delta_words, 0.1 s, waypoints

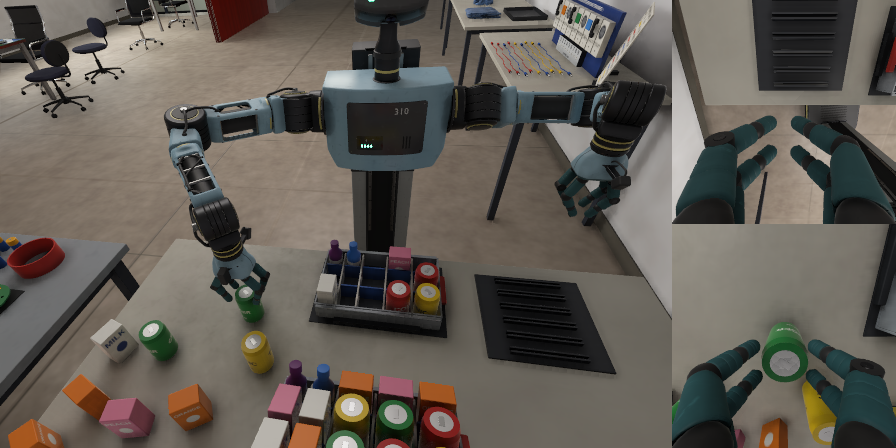R -248 613 483, 0 100 0, 98 0 -17, 49, tips 19 -32 131, 19 33 131, -19 33 131, -19 -32 131. L 485 472 566, 0 100 0, -98 0 18, 14, tips 18 15 131, 19 -15 131, -19 -16 131, -19 15 131. Base. Camera 703, -4 66 75, 100 6 0

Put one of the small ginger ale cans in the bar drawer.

R down 4 away 1 tipnear 1 open 1t500500500i500501500m500501500r500500500 L right 1 tipright 1 open 1t500500499i500500500m500500500r500500500 B500501500
